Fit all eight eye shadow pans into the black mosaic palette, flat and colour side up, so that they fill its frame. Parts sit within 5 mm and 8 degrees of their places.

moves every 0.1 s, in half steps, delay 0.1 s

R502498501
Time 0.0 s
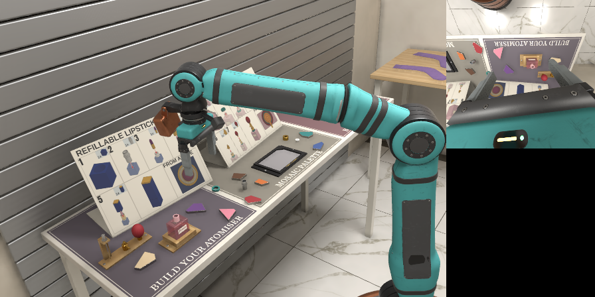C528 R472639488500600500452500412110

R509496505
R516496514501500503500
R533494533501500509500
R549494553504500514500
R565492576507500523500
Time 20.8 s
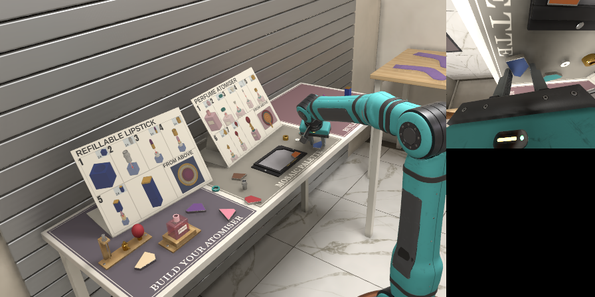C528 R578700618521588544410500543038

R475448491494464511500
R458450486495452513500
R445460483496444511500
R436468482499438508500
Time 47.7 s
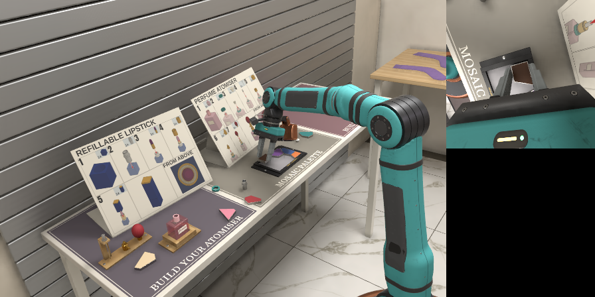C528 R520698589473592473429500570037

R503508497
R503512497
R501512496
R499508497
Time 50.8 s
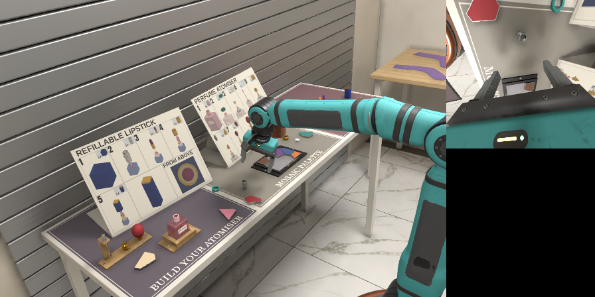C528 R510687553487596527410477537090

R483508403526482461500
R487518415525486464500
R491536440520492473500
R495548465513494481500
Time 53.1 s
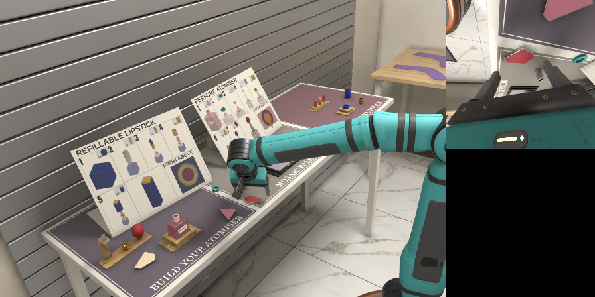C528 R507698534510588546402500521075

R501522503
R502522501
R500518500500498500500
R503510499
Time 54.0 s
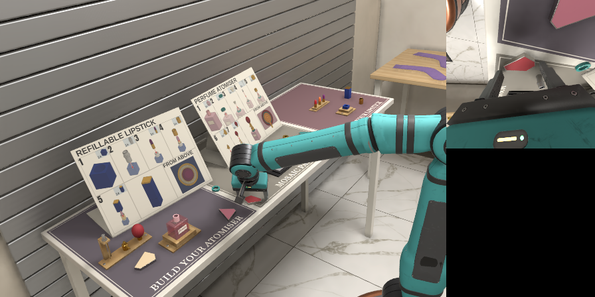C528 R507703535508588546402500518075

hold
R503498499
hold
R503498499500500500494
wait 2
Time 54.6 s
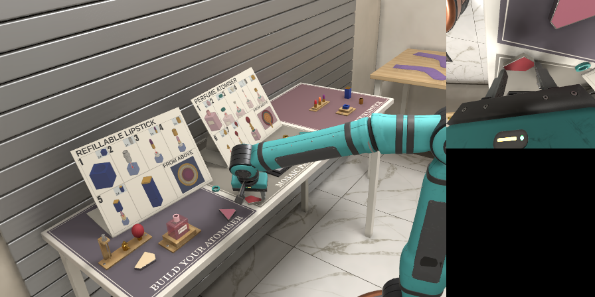C528 R507703535509588546402500518058

R503486499500500500492
R502472501500498500500
R502456505495488502500
R504448512489476502500
R507452528483462507500
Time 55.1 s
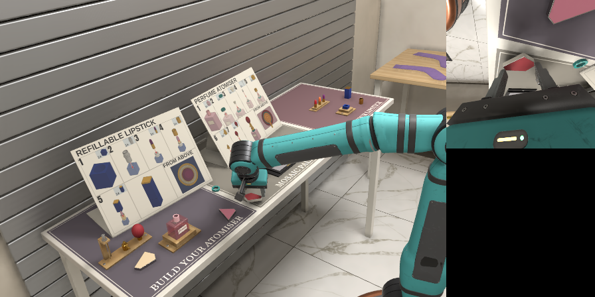C528 R507698535506589545401500515058

R510460544480450508500
R515470554483440511500
R516478557490434511500
R516482557500432511500
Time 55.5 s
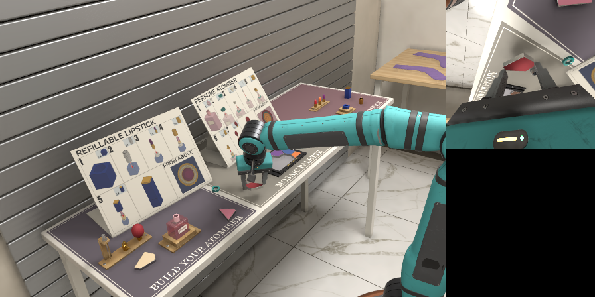C528 R509692543490594533402495483058

R516484558507432509500
R516486558515430505500
R518488559523430500500
R518490557528430493500
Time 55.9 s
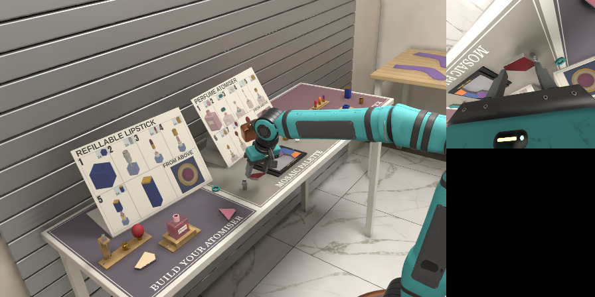C528 R511689553472592529418493444058

R520490558532432488500
R520492558532434481500
R522492558531434477500
R523494555527434471500
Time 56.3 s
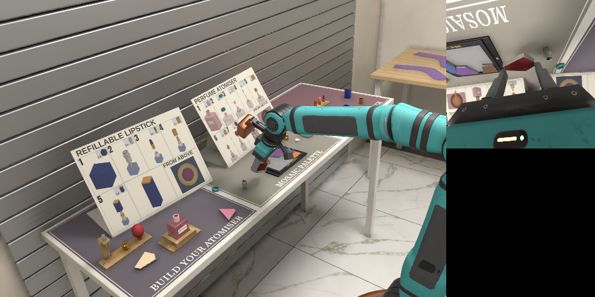C528 R514688564467588533448512415058

R523494555521432469500
R524494553513432469500
R525496551504432470500
R523498548492432474500
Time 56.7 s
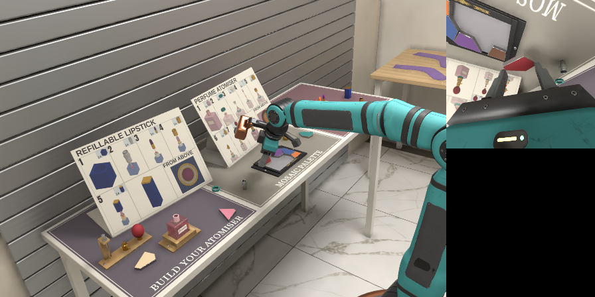C528 R518687574470590530491529405058

R522500546484432480500
R522500546477434486500
R522500541471436492500
R522500541466438499500
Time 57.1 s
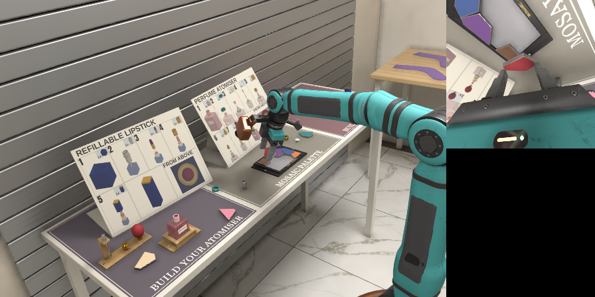C528 R522688582473596509534519408058

R522504541465440505500
R520510541464444511500
R518520538468450514500
R512532525474460514500
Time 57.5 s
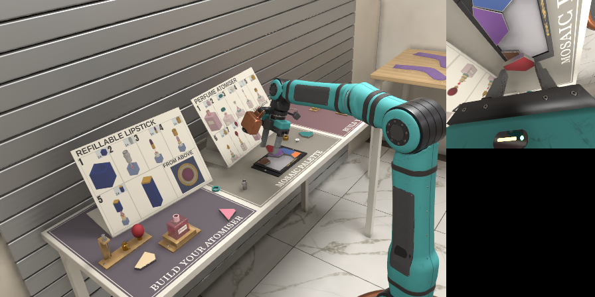C528 R526689590471593479565503424058

R508540513482472511500
R504538501489484507500
R501530498
R501518496
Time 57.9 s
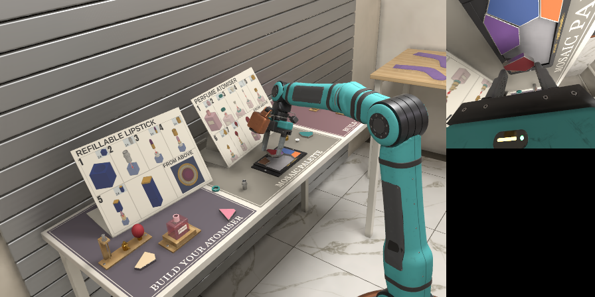C528 R527696593470588464576500435058

hold
R501498498
hold
R501496498500498500500
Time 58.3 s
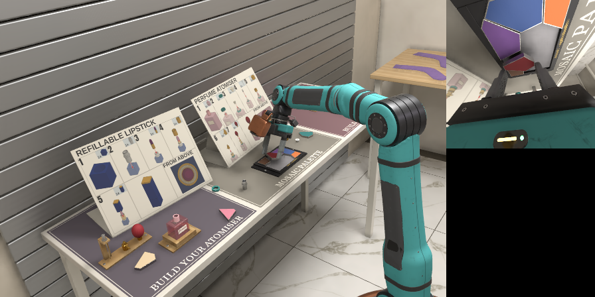C528 R527698593470588464577500436058

hold
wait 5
R499498497
R499496496
hold
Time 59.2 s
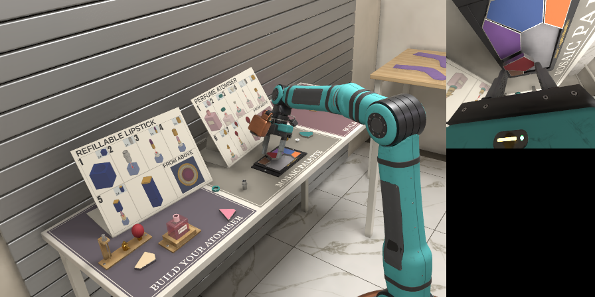C528 R527698593470588464577500436058

R499496496
hold
hold
hold
hold
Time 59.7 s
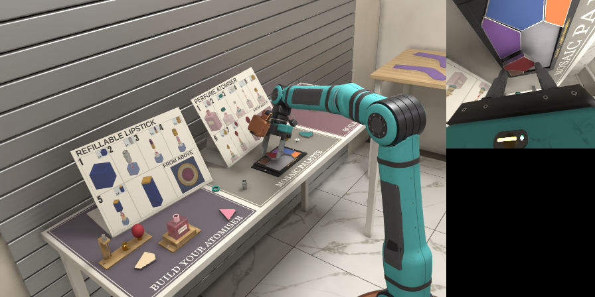C528 R527698592470588464577500436058

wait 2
R503500499
R503502499501498498500
R503506499
R501508498
R501508496
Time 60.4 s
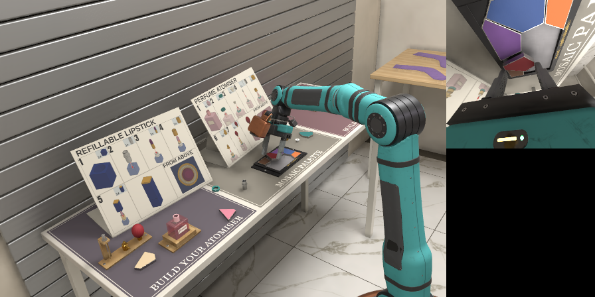C528 R527699593471588463578499437058

R501504498
R500500500
R497498501
R497498501
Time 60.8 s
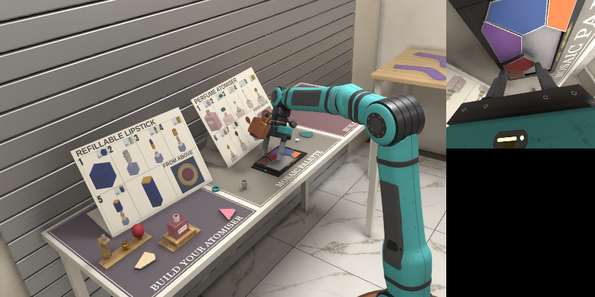C528 R527700593471588463578499437058

hold
hold
hold
R501498498500500500510
R501498498500500500508
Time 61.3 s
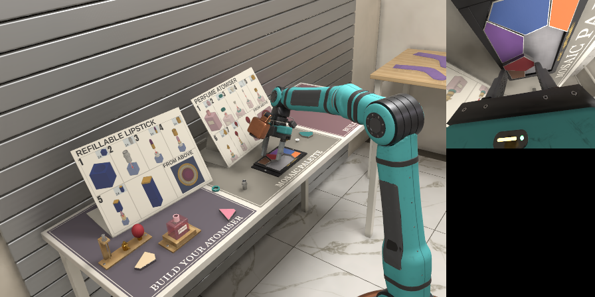C528 R527700593471588463578499437067

hold
hold
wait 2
R501482496
R503466499503502499500
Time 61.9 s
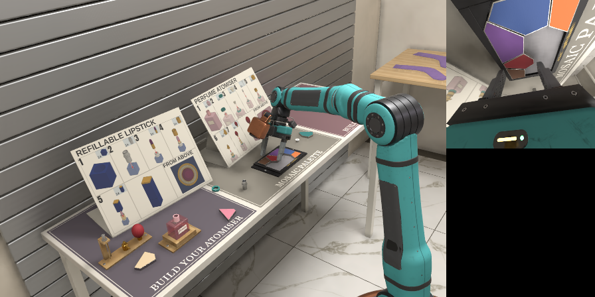C528 R527699593471588463578499437066

R513448511510502495500
R526440528518504489512
R546446556531508483500
R563460579542512477519
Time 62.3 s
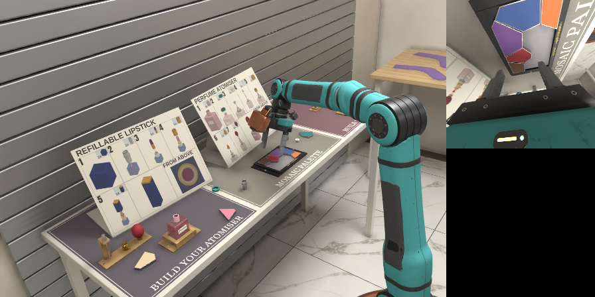C528 R531690598475593473576501435078

R576476597549514475500
R584484606552516474500
R591488610548518472500
R596488614541518468500
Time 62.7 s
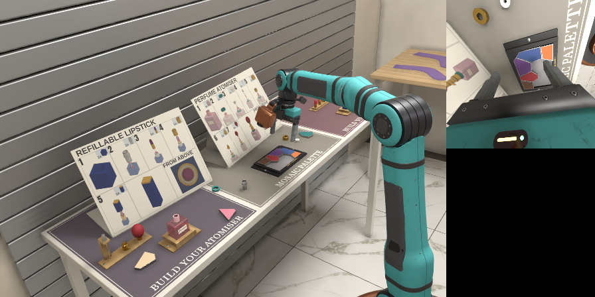C528 R545687616490599502570509430090

R600492615530518462500
R600496613523518457500
R595506603519516458500
R585516591516514461500
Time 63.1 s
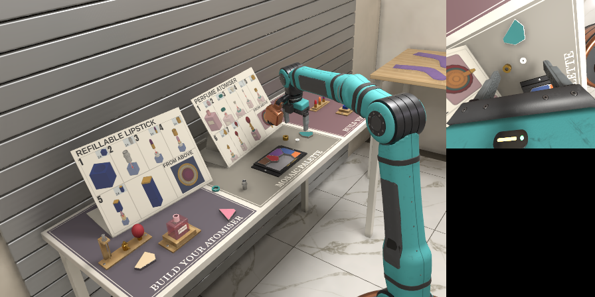C528 R562687636514598517564504424090

R564534567514510471500
R542550542512506479500
R521548518
R509538505
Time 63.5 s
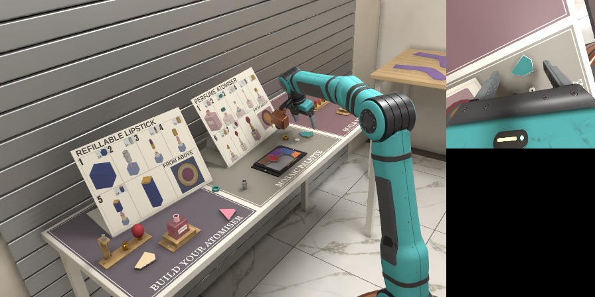C528 R571694645529593523561501421090

R502522501501500498500
hold
hold
hold
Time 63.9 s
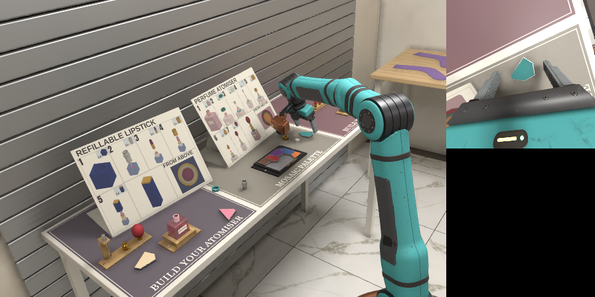C528 R571697646529593523561500421090

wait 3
R498510495501502498485
R496522494
R496530494
R499526497
R501516496
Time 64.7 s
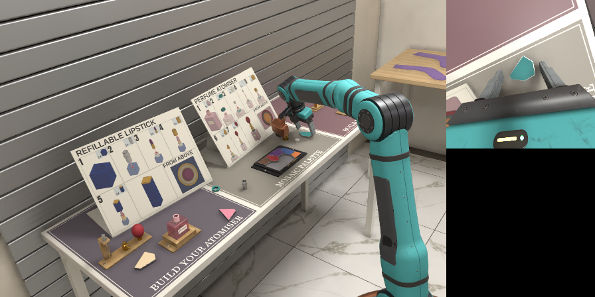C528 R570701645530593523560500420075

hold
hold
R501496498
R501498498500500500477
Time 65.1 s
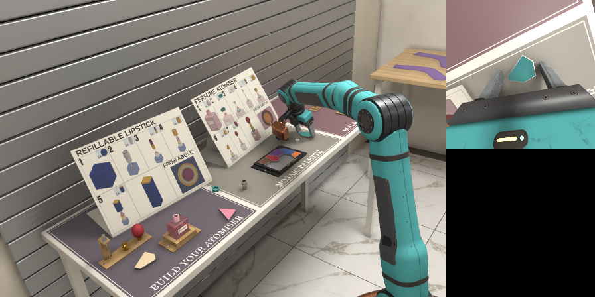C528 R570703645530593523560500420075

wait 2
R501496498
hold
R501496498502500501493
R501496498502500501504
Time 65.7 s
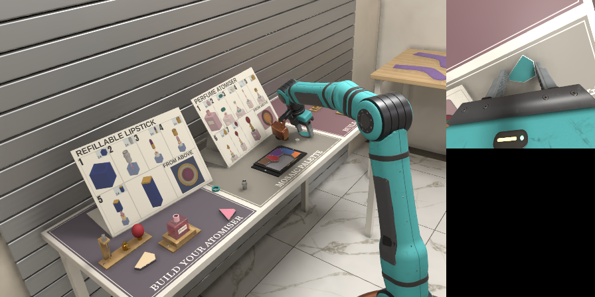C528 R570703645530593523560500420057

hold
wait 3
R501484496500500500492
R501470496499502502500
R498456493503512510500
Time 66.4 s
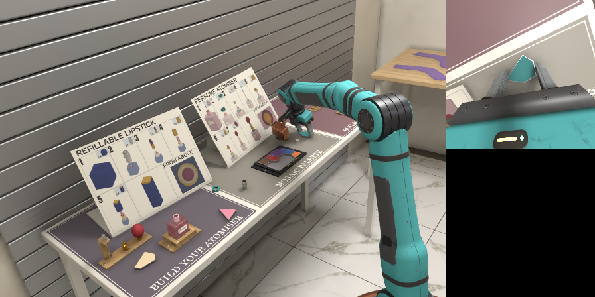C528 R570701645530593523560500420057

R495452490508524520500
R486454480514538532500
R477458469517548542500
R471468460519556549500
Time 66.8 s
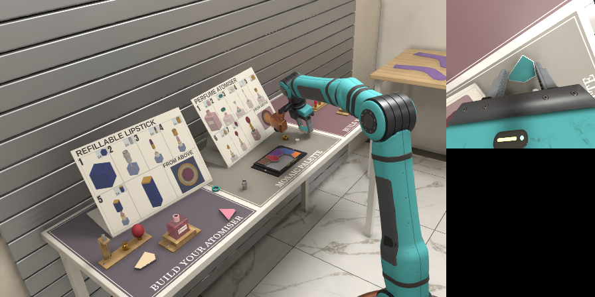C528 R569695644522595524546512412057

R471474456520560552500
R472482459520562553500
R472484459520562553500
R473486461516564552500
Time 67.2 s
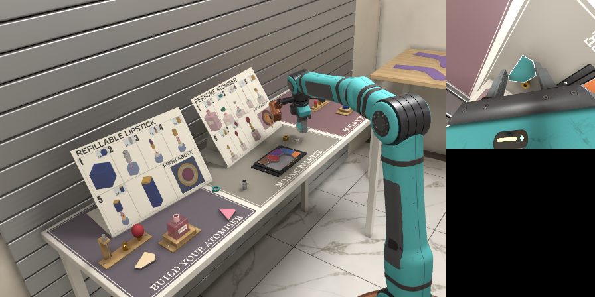C528 R563691637502595531504531405057

R476486460514566551500
R478488460511566548500
R478488460507566547500
R478488460501568545500
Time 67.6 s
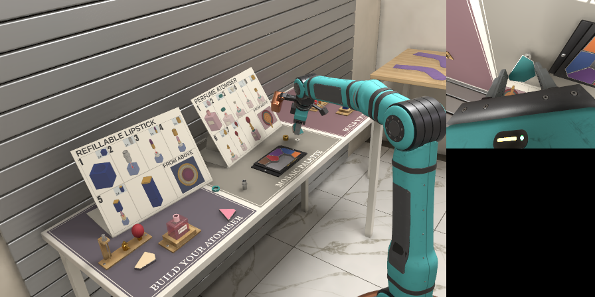C528 R559689630488590541456532416057

R478490460496568543500
R479492457490568541500
R479494457485568537500
R482494455477570534500
